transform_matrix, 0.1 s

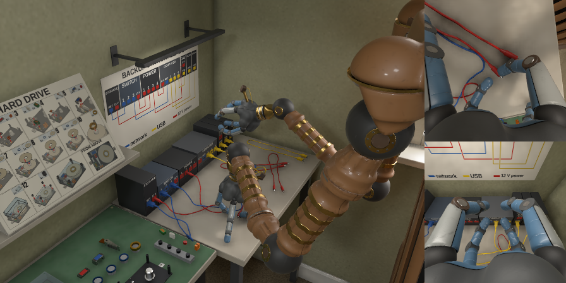R 753 -307 249, 92 -1 -40, -29 -70 -65, 43, tips 0 -31 179, 31 0 179, 0 32 179, -31 0 179. L 549 -60 4, 2 -6 -100, -97 -26 0, 22, tips 0 20 163, 144 0 160, 0 -21 163, -146 0 158. Base. Camera -13 1035 1011, 45 -74 -49, -85 -52 0
right matrix: 0.273 -0.288 0.918 0.753 -0.711 -0.704 -0.010 -0.307 0.648 -0.649 -0.397 0.249; gripper: 0.043; thumb: 0.000 -0.031 0.179; index: 0.031 0.000 0.179; middle: 0.000 0.032 0.179; ring: -0.031 0.000 0.179
left matrix: 0.260 -0.965 0.020 0.549 -0.963 -0.261 -0.062 -0.060 0.065 -0.003 -0.998 0.004; gripper: 0.022; thumb: 0.000 0.020 0.163; index: 0.144 0.000 0.160; middle: 0.000 -0.021 0.163; ring: -0.146 0.000 0.158
base: 0.000 0.000 0.000

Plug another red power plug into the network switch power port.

right matrix: 0.273 -0.289 0.918 0.753 -0.711 -0.703 -0.010 -0.307 0.648 -0.650 -0.397 0.249
left matrix: 0.259 -0.966 0.021 0.549 -0.963 -0.260 -0.064 -0.060 0.067 -0.004 -0.998 -0.002; index: 0.146 0.000 0.157; middle: 0.000 -0.020 0.163
